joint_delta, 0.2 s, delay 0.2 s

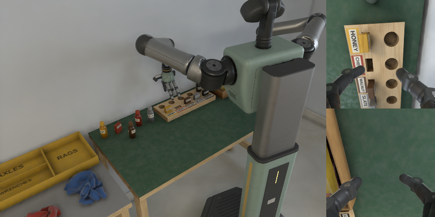R joints 106 61 -116 118 -76 1 -47, 446 -319 149, 0 0 -100, -97 -22 0, 61, tips 0 -40 145, 23 101 131, 0 39 147, -23 103 129. L joints 108 38 -124 96 -66 12 -28, 556 252 148, 0 0 -100, 100 9 0, 51, tips 0 35 144, 23 -102 129, 0 -34 147, -23 -102 129. Torso joints 773. Base. Camera -879 807 1083, 78 -28 -57, -37 -93 -6

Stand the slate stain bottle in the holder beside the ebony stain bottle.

R499499499499501499500501i500502498m500501500r500500500 L524627475541482473384501t500500500i500500500m500500500r500500500 T501 B500500500
